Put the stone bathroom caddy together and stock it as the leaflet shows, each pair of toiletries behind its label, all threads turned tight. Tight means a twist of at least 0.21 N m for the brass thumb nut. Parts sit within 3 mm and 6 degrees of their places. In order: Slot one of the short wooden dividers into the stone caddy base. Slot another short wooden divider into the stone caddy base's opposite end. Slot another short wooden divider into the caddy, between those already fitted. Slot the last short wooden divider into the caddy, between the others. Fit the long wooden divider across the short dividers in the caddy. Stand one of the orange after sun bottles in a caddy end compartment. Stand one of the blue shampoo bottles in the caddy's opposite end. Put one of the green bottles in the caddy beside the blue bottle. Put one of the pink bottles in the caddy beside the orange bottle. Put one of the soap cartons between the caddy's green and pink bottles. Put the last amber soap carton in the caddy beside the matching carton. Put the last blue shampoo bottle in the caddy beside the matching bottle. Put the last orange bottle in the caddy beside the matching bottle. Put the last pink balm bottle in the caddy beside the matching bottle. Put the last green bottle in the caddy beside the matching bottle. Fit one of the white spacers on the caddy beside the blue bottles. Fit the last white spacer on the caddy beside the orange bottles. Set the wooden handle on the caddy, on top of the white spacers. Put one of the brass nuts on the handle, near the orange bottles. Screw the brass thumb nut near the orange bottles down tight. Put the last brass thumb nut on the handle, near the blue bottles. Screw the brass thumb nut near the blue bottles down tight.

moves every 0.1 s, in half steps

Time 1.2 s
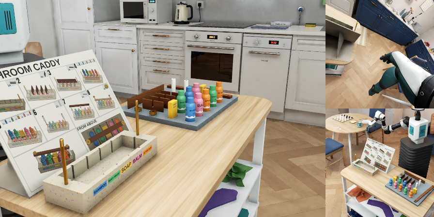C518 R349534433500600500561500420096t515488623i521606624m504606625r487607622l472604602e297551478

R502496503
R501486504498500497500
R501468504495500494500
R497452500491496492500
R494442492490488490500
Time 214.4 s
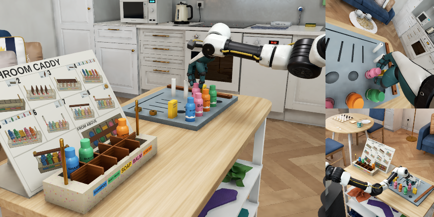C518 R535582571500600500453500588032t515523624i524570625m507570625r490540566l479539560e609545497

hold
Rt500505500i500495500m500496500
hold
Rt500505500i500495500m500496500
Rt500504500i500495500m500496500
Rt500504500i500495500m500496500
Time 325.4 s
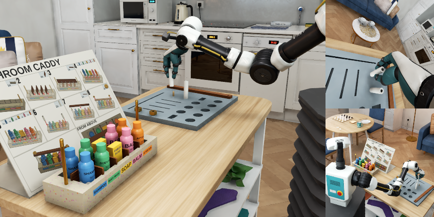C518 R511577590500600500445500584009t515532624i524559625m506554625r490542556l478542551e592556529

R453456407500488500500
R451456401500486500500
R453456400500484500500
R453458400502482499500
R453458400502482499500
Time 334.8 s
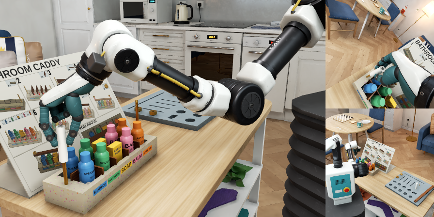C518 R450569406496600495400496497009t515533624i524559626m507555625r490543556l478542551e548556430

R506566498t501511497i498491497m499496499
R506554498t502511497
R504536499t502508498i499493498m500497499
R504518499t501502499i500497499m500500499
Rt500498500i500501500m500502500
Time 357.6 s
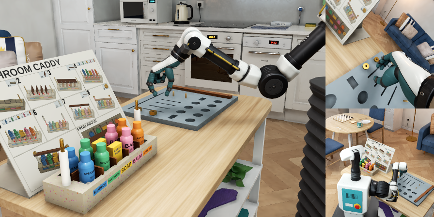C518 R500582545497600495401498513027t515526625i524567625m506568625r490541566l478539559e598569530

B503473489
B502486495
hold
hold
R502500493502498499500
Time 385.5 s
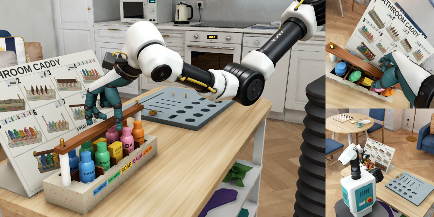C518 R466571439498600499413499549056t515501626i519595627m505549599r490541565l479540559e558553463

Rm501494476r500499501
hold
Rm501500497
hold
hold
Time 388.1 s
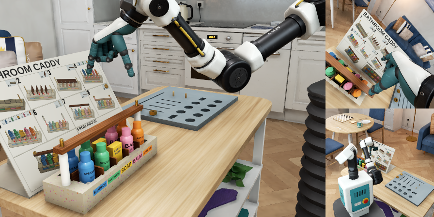C518 R467544465499600499405499530072t516488623i515605624m506544575r490540566l479540559e552547476

B516516427
B517517422
B518517421
B517517423
B516517427
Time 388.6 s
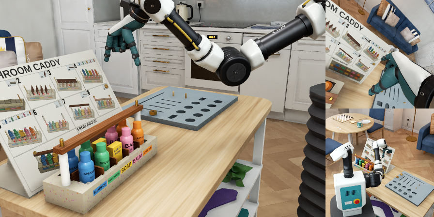C518 R471544504498600499417499555072t516488623i515605624m506544575r490540566l479540559e557547492

B514516432
B512513441
B510510453
B508508465
B504505480
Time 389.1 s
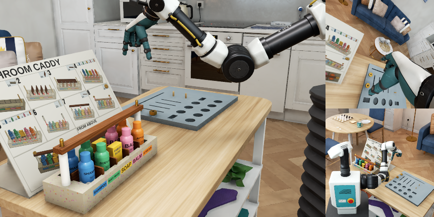C518 R480544527498600499427499568072t516488623i515605624m506544575r490540566l479540559e563547502

hold
hold
hold
hold
hold
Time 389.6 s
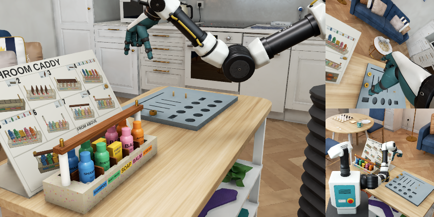C518 R481544529498600499428499569072t516488623i515605624m506544575r490540566l479540559e563547503

hold
hold
hold
R510512500500496500500
R512526503500490500500
R516540505500482500500
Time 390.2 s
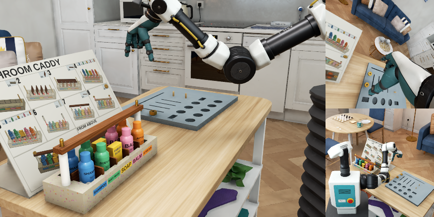C518 R482547529498600499426499567072t516488623i515605624m506544575r490540566l479540559e565549505

R518546506500476500500
R519556508500470500500
R519564508502466499500t500510502i500495502
R521568507502464499500t500516502i500489502
R521568507500462500500t500515501i500489501
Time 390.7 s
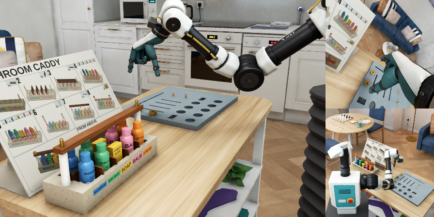C518 R485560532499600499413500549065t516493624i515603625m506544575r490540566l479540559e576558517

R522570508500460500500t500510500i500488500
R520570510500460500500t499509499i499490499
R520568510500462500500t499512500i499488500
R520568510500464500500t500512500i500488500
R522564508500466500500t500501500i500498500
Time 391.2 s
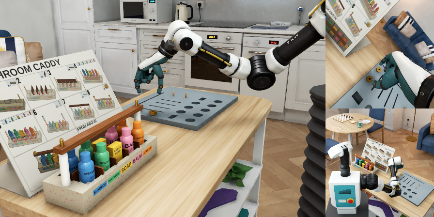C518 R490579535500600500401500514033t515514625i515581625m506544575r490540566l479540559e591561533

R520558510500472500500t501504500i501495500m500500499r500500499
R516548508501480502500t500501500i500495500m499500500r499500500
R514538505501486502500i500495500m499500500
R510526500t500504500i500496500m500500501r500500501
R507516499t500505499i500495499m501500500r500501500
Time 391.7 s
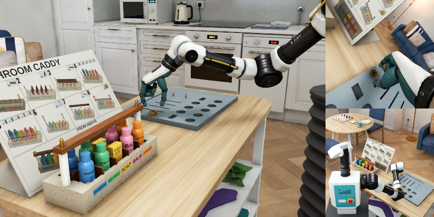C518 R493590537500600500400500497027t515517625i515575625m506544574r490540566l478540559e598561539

R503508498t500503500i500498500
R503504498t500505499i500495499m500500499
Rt500499500i500501500m499500500
hold
Ri500503501
hold
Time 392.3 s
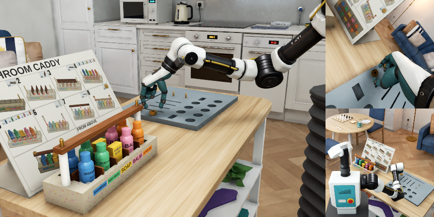C518 R493592537500600500400500497024t515520624i515574626m506544574r490541566l478540559e598562539

hold
R504512499
R504522499
R504530499
R504524499
R504516499
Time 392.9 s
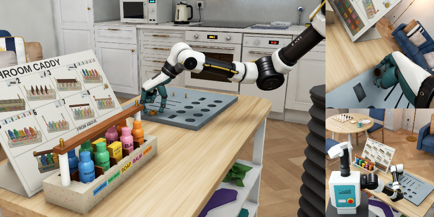C518 R493596537500600500400500497024t515520624i515574626m506544574r490541566l478540559e599564537

hold
hold
R505498496t500505500i500494500
hold
Rt500505500i500494500
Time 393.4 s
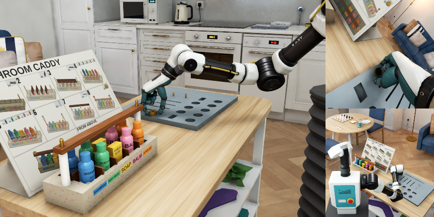C518 R493597536500600500400500497018t515524624i516570626m506543574r490541566l478540559e599564537

Rt500504500i500494499
Rt500504500i500494500
Ri500495500
Rt500504500i500498500
Rt500502500i500497499
Rt500506499i500493498m501500498r500500499l500500499
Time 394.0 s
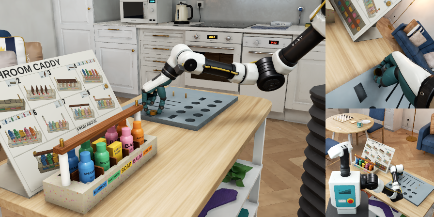C518 R493597536500600500400500497012t515527625i516565626m506544574r490541566l478540559e599564537

Rt501510497i501488496m501500497r500500497l501500497
Rt501511497
Rt501512497i502488497m500500497r500500497
Rm500500497r500500497l501500498
Rm500500497l500500498
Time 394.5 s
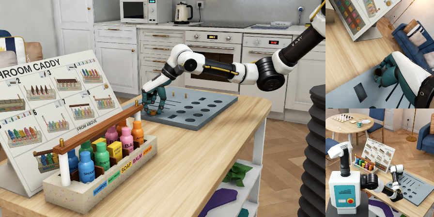C518 R493597537500600500400500497011t515528624i515564625m507544570r490540562l479540556e599564537

Rm500500497r500500497l500500498
Rm500500497r500501497l500500498
R504492499
R503478498m500500497r500501497l500501498
R502460486
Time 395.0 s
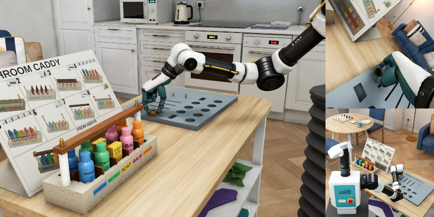C518 R493596537500600500400500497011t515528624i516563625m507544566r490541558l479540553e599563537

R499450463
R495444438t500512497m500501498r500501499l500501499
R492440418
R489434405
R490432399
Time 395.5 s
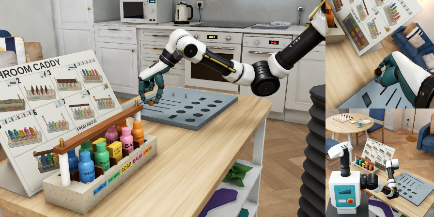C518 R490582521499600500400499498011t515528624i516564625m507545563r490542556l478542551e590566525

R490432396
R490432396
R490432396
R489432397
R487432396
